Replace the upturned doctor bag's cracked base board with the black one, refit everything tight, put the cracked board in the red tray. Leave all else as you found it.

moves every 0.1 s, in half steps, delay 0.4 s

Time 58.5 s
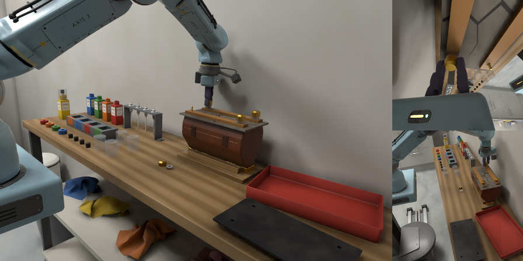C517 R515545469500600500480500402023e469465407

R499498497500510500510
R498498495500526500500
R493498495500558500500
R489500500500586500500
R486502503500598500500
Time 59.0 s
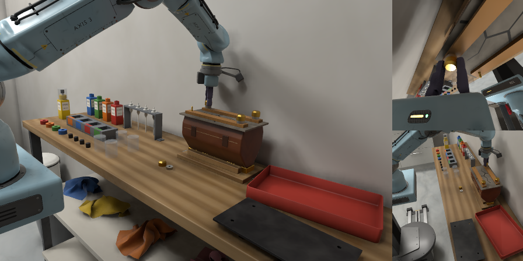C517 R515545469500600500509500400023e471467406

R487500505500602500500e485490515
R490500509500604500500
R493502512500606500500
R494500513500604500500
R496498514500606500500
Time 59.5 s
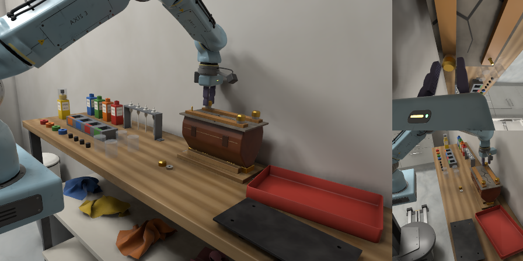C517 R513545469500600500452500412033e468463408

R498500514500608500500
R502500516499608502500
R505500513499610502500
R508502512498612499500
R509500510498610499500
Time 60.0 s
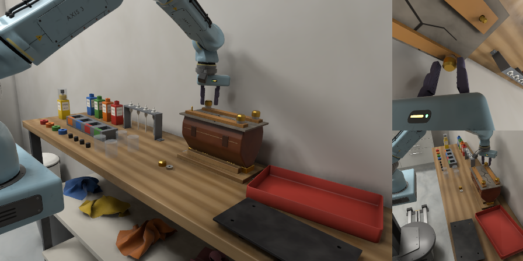C517 R511545472500600500400500502033e463462414

R511500509500614500500
R515500506500616500500
R516500503500618500500
R516502498499616502500e494512519
R514502493499616502500e493508516
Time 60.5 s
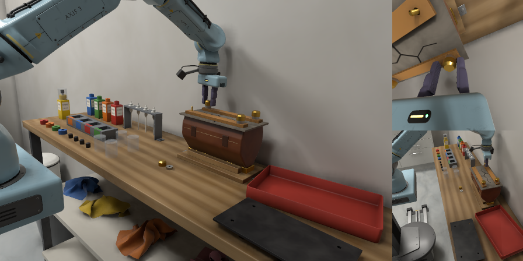C517 R513545475500600500443501582033e458463423

R511500490500614500500e488504517
R503498493500578500500e489500510
R502500496500530500500
hold
hold
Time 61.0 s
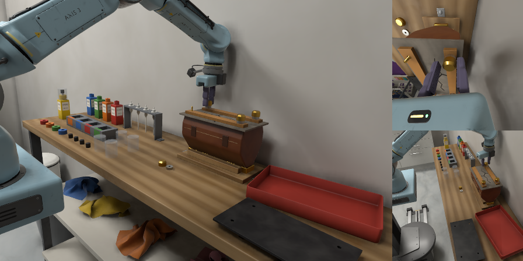C517 R517545475500600500556500583033e455466429

R497500501500490500466
R497500501500474500500
R495500502500438500500
R489500504500402500500
R488500503500384500500
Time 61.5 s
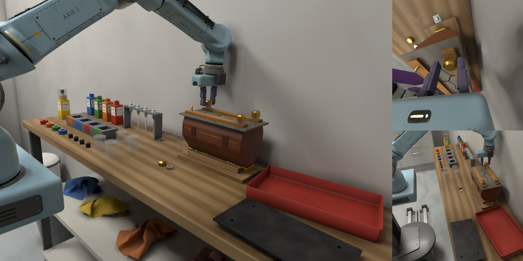C517 R518545474500600500574500567033e454466431

R487500501500384500500
R487498499500384500500
R489498495500388500500
R490498493502388501500
R491498492502390501500
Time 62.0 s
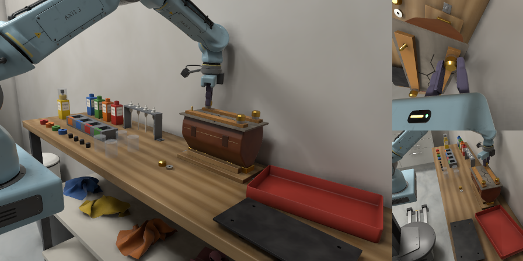C517 R515545475500600500506500600023e456465427

R493498490502390501500
R494498489500388500500
R497498488500390500500
R499498487502392501500
R501498487502392501500
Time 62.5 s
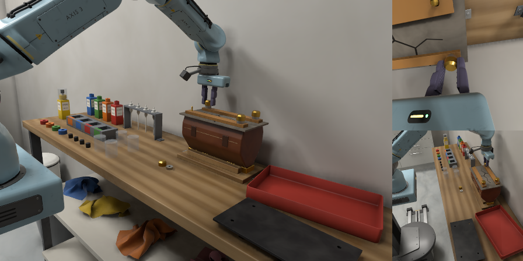C517 R513545474500600499416500554023e460463420

R503498488500396500500e524506471
R505498489500394500500
R508496491500394500500
R510498493500398500500
R509496495500402500500
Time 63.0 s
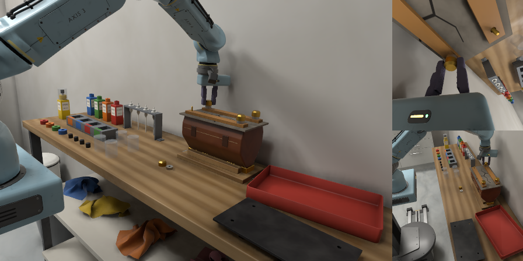C517 R513545471500600500410500456023e464462413

R510494498500402500500
R507496499500428500500e521516483
R504498500502468501500
hold
R499500502499500502500
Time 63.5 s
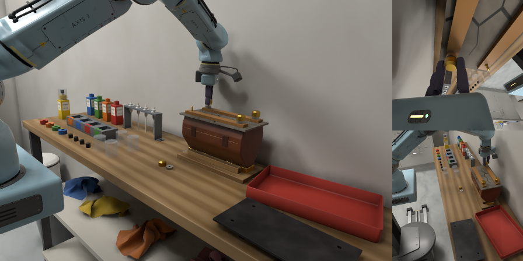C517 R515544469501600499486500401023e469465407

hold
R500500500500500500500
hold
hold
R500494500
